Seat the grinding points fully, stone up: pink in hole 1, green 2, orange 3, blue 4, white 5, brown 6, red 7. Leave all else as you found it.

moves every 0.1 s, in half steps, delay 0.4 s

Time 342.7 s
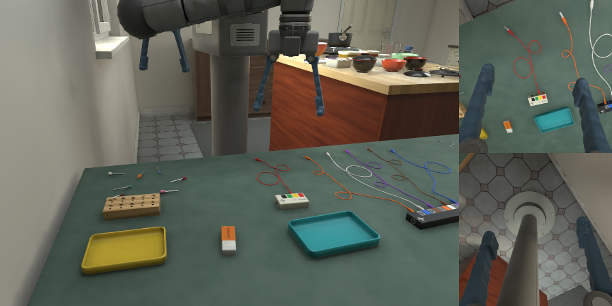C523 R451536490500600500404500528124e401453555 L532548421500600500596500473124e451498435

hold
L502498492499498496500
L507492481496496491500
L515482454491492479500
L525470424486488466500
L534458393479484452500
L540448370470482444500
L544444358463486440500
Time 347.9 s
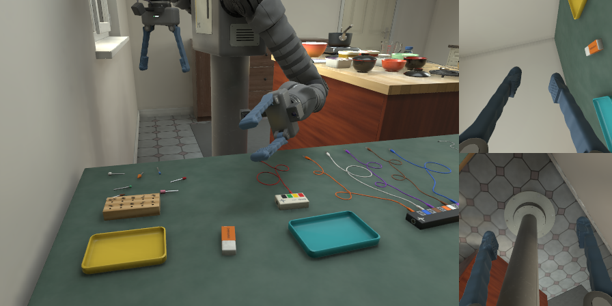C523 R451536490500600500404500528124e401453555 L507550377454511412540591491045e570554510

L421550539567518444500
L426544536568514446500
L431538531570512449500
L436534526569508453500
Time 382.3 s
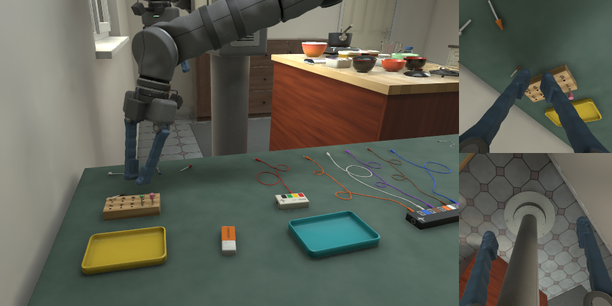C523 R451536490500600500404500528124e401453555 L452576392481597484587509451017e543486412

hold
hold
hold
hold
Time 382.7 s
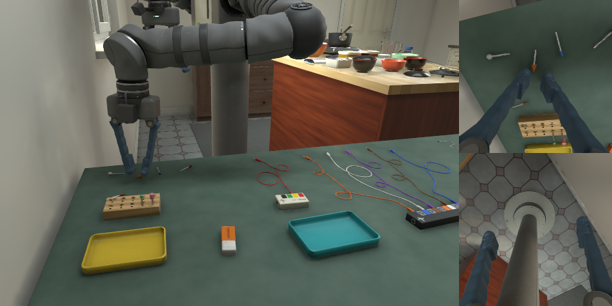C523 R451536490500600500404500528124e401453555 L448580409497600498599503489017e533507413

L500510498
L503516497502502500500
L502524499
L500522498
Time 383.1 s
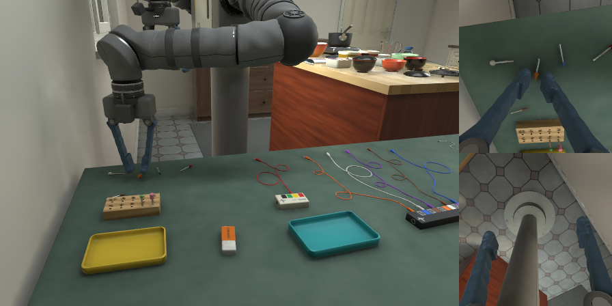C523 R451536490500600500404500528124e401453555 L447580412500600500600500494017e530509413

L500520500
L500516500
hold
hold
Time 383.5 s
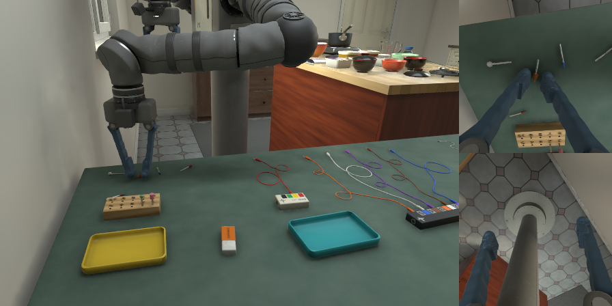C523 R451536490500600500404500528124e401453555 L447583411500600500600500493017e530510414

hold
L500504500500502500491
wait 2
L500504500500500500500
hold
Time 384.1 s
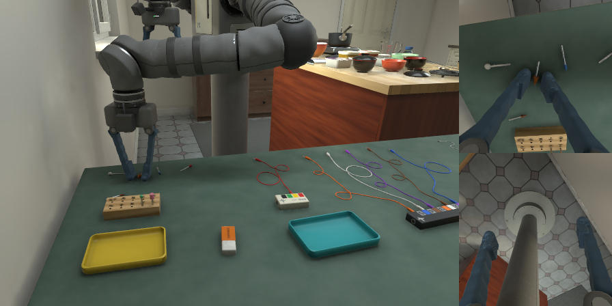C523 R451536490500600500404500528124e401453555 L447585411500600500600500493017e530511414

hold
L500492500
L500480498500502500500
L503476497500518500500
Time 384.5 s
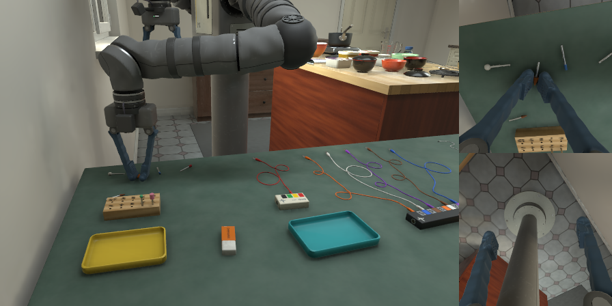C523 R451536490500600500404500528124e401453555 L447585411500600500600500492008e530511414

L506478491498538501500
L512486484498568501500
L517492479498594501500
L521494474496616499500
L521494472496626501500e524484502
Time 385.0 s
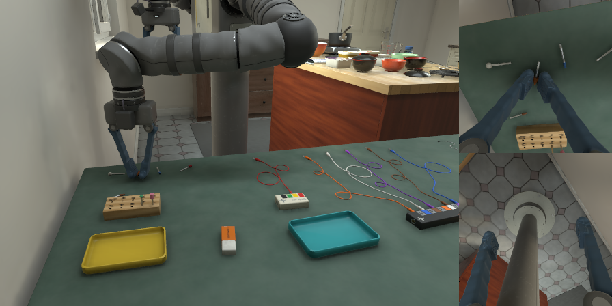C523 R451536490500600500404500528124e401453555 L447583411500600500599500490008e530510414

L523496471494632499500
L523496471494632499500
L523496471492634498500
L523494471492634498500
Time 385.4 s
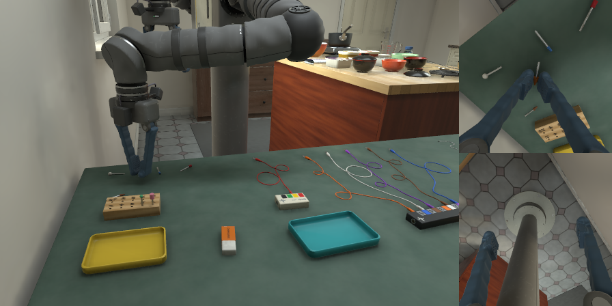C523 R451536490500600500404500528124e401453555 L450581408499600499584500445008e533506413

L523494471493634496500
L522494470493632496500
L522496470491632496500
L523496471491634496500
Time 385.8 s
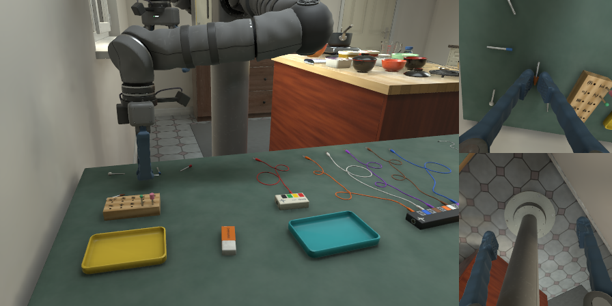C523 R451536490500600500404500528124e401453555 L453580403498600497523497403008e537503413

L523496471491634494500
L523496471489634493500
L523494471489634493500
L523494471490632491500
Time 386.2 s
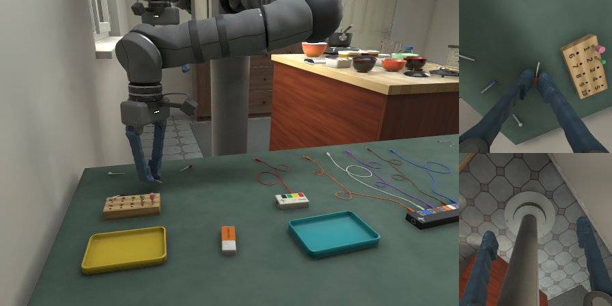C523 R451536490500600500404500528124e401453555 L457580398496600495449494414008e541497413

L521494472490628491500
L519496474490618491500
L515496479491594494500
L512498486495566495500
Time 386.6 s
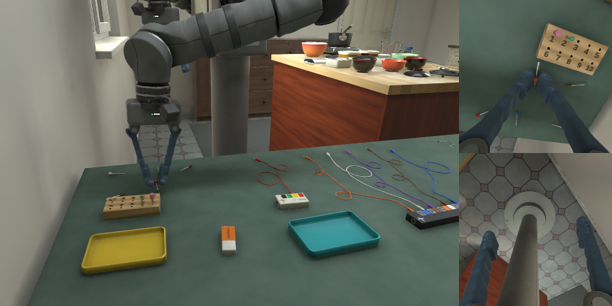C523 R451536490500600500404500528124e401453555 L461579394495600493406493466008e543488413

L506498491497536497500
hold
hold
L500500500500502500500
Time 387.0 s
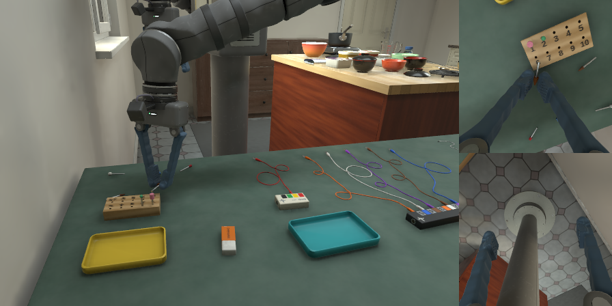C523 R451536490500600500404500528124e401453555 L464578389494599491409498542008e543480412

hold
hold
hold
L500508502
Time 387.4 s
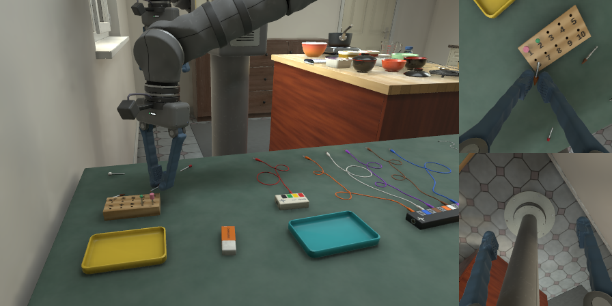C523 R451536490500600500404500528124e401453555 L465578388494599490417500556008e543479412

L500514502
L501518502
L500514500
L500510500
hold
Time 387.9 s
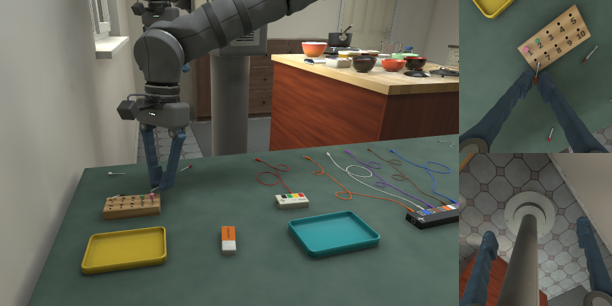C523 R451536490500600500404500528124e401453555 L465578388494599490418500557008e543479412

hold
L500502500500500500509
hold
hold
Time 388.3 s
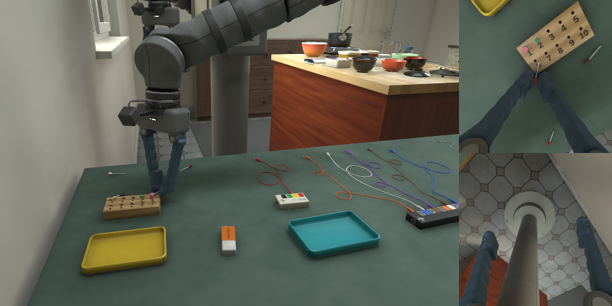C523 R451536490500600500404500528124e401453555 L465581388494599490418500557008e543481412

hold
hold
hold
L500488500
L500478500
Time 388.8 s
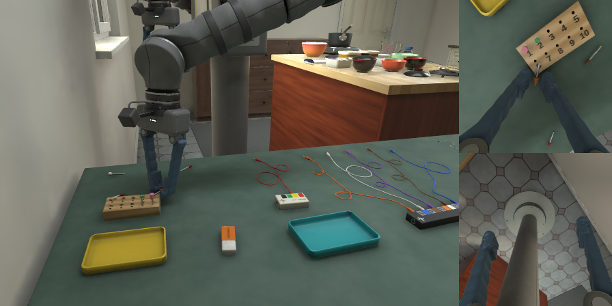C523 R451536490500600500404500528124e401453555 L465581388494599490418500557017e543482412

L500474498495500503500e496446501
L500478498488500507500e495428503
L500490498476500515500
L499498498466500523500
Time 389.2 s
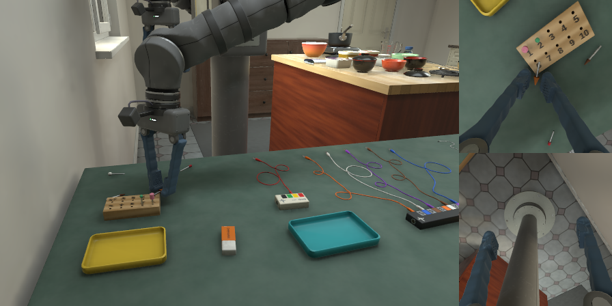C523 R451536490500600500404500528124e401453555 L465580388494599490418500557017e543481412

L500504498458500529500
L500506500455502534500e520478511
L498508501452502536500
L495506503450502537500
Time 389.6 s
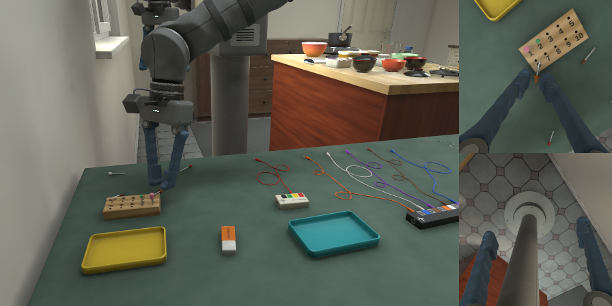C523 R451536490500600500404500528124e401453555 L465577387489598481417501556017e543471413

L492506500450502535500
L492502500453502534500
L492500500462502528500
L494500501472500522500
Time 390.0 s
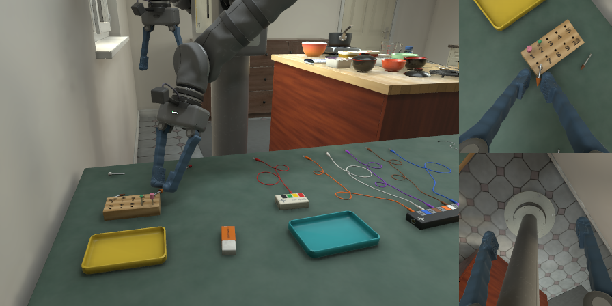C523 R451536490500600500404500528124e401453555 L466579387472586457417501556017e545465415

hold
L498500500492500506500
hold
L500500500
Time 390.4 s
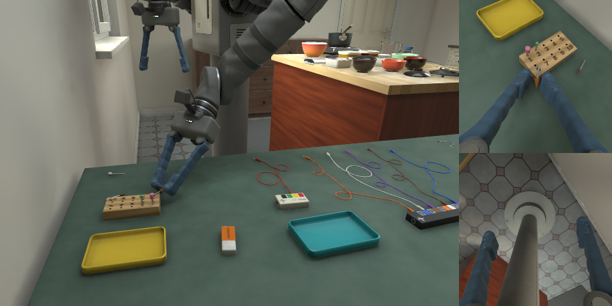C523 R451536490500600500404500528124e401453555 L465579387458567438418500557017e547473414

hold
hold
L498506500
L498514500500502500500
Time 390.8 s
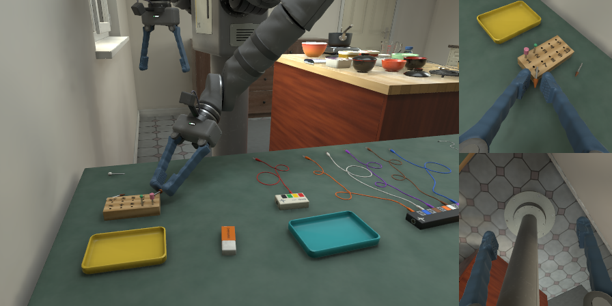C523 R451536490500600500404500528124e401453555 L465579387455562435418500557017e547477414

L498516500
L500514498
L500510500
L500506500
hold
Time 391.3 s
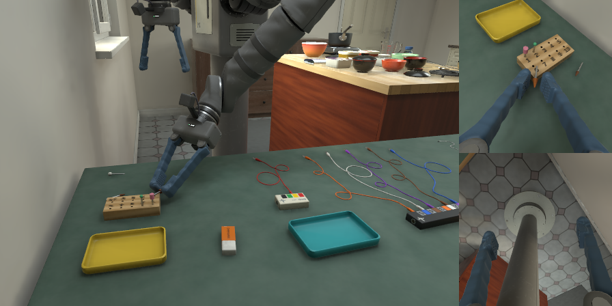C523 R451536490500600500404500528124e401453555 L464580387455562435418500557017e547478414

hold
L500500500500500500492
hold
hold
